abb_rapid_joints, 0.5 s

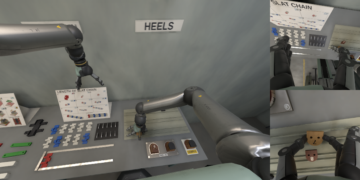R joints 73 22 -113 97 -62 -19 79, 423 -86 825, 0 1 -100, 10 100 1, 39, tips 0 -30 144, 23 92 138, 0 27 146, -23 97 134. L joints 122 21 -128 72 -75 36 -134, 640 222 1197, 0 0 -100, 0 -100 0, 126, tips 0 76 145, 23 -74 147, 0 -74 147, -23 -74 147. Torso joints 862. Base. Camera 138 -11 1593, 71 -10 -69, -14 -99 0
T_ROB_R: MoveAbsJ [72.7,21.7,-113.0,96.6,-61.9,-19.5,79.0], vmax, fine, tool0;
T_ROB_R: g_MoveTo 39.4;
T_ROB_R: Set_thumb [0.0,-29.8,144.5];
T_ROB_R: Set_index [23.0,92.2,137.7];
T_ROB_R: Set_middle [0.0,27.3,146.1];
T_ROB_R: Set_ring [-23.0,97.0,133.6];
T_ROB_L: MoveAbsJ [121.6,20.8,-128.2,71.8,-75.0,35.7,-134.3], vmax, fine, tool0;
T_ROB_L: g_MoveTo 126.1;
T_ROB_L: Set_thumb [0.0,75.7,144.9];
T_ROB_L: Set_index [23.0,-74.1,146.5];
T_ROB_L: Set_middle [0.0,-74.1,146.5];
T_ROB_L: Set_ring [-23.0,-74.0,146.5];
Set_torso [862.4];
Set_base [0.0,0.0,0.0];

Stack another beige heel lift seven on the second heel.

T_ROB_R: MoveAbsJ [76.7,29.9,-113.6,113.0,-65.5,-22.4,79.7], vmax, fine, tool0;
T_ROB_R: g_MoveTo 24.8;
T_ROB_R: Set_thumb [0.0,-14.0,139.8];
T_ROB_R: Set_index [23.0,88.6,140.5];
T_ROB_R: Set_middle [0.0,3.5,138.4];
T_ROB_R: Set_ring [-23.0,84.3,142.0];
T_ROB_L: MoveAbsJ [121.7,20.8,-128.2,71.9,-75.1,35.6,-134.2], vmax, fine, tool0;
Set_base [0.0,0.1,0.0];
